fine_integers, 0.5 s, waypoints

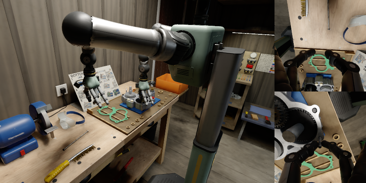R 367 -7 128, -1 -1 -100, -91 42 0, 5, tips 0 -13 145, 23 102 130, 0 9 147, -23 102 130. L 452 366 231, 0 0 -100, 100 -1 0, 21, tips 0 20 145, 23 -101 131, 0 -18 146, -23 -102 129. Base. Camera -198 833 632, 54 -74 -40, -80 -60 4
36695,-655,12792,16859,-26374,60,473,0,-1302,14484,2303,10230,12951,0,941,14701,-2303,10229,12952,45153,36644,23083,-22285,-22107,37,2051,0,1981,14474,2303,-10093,13073,0,-1839,14636,-2303,-10239,12943,0,0,0

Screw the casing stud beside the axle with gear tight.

36709,-614,12771,14365,-27786,48,4,0,420,13632,2303,9082,13917,0,-1559,13301,-2303,9081,13918,45169,36644,23072,-22284,-22107,40,2146,0,1996,14470,2303,-10323,12847,0,-1839,14643,-2303,-10242,12962,-2,0,3
